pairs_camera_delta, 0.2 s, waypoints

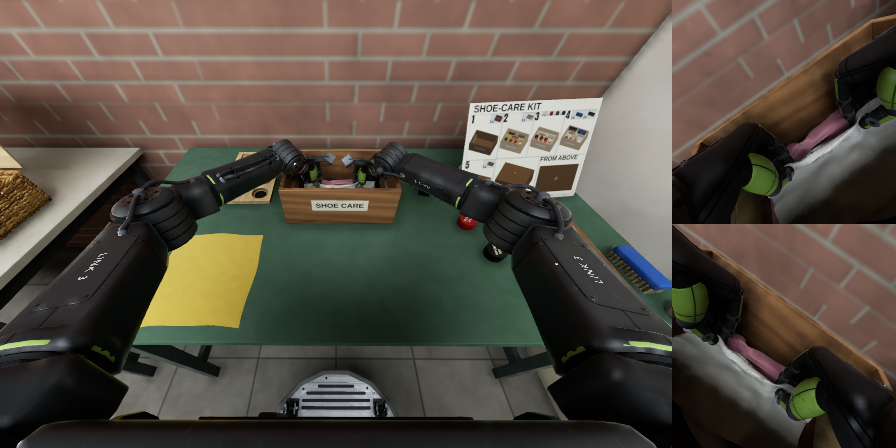R 73 -129 757, -17 58 80, -13 -82 56, 0, tips 15 43 122, 22 55 125, 4 55 124, -13 51 121, -27 53 109. L -63 -138 760, 16 57 81, -11 82 -56, 0, tips 16 -40 123, 21 -55 125, 4 -53 125, -12 -49 121, -27 -51 109. Base. Head 0 49. Camera 526, 0 -66 -75

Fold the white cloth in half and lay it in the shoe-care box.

R: position x=+0 y=-5 z=-1 rotation rx=+1.4 ry=+0.0 rz=+0.0 thumb thumb_x=+1 thumb_y=+10 thumb_z=-4 index index_x=-1 index_y=-9 index_z=-3 middle middle_x=-1 middle_y=-2 middle_z=-1 ring ring_x=+0 ring_y=+0 ring_z=+0 little little_x=+0 little_y=+1 little_z=+0 | L: position x=-1 y=-2 z=+1 rotation rx=+0.9 ry=-0.3 rz=-0.4 thumb thumb_x=+1 thumb_y=-13 thumb_z=-5 index index_x=-1 index_y=+9 index_z=-3 middle middle_x=+0 middle_y=+3 middle_z=-1 ring ring_x=+0 ring_y=+0 ring_z=+0 little little_x=+0 little_y=+0 little_z=+0 | base forward=+0 left=+0 turn_left=+0.0
